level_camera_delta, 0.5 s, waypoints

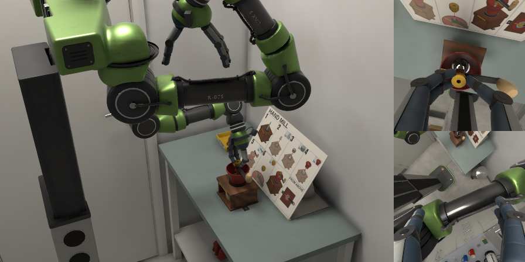R -19 477 1066, 5 100 3, 98 -4 -18, 126, tips 0 -75 146, 12 74 147, -12 74 147. L 123 1136 1547, -3 100 6, 48 6 -87, 17, tips 0 19 145, 12 -15 146, -12 -17 146. Base. Camera 2103, -2 54 84, 100 4 0

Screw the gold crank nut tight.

R499500499 L498499499499593500488t500501500i500499500m500499500 B500500500
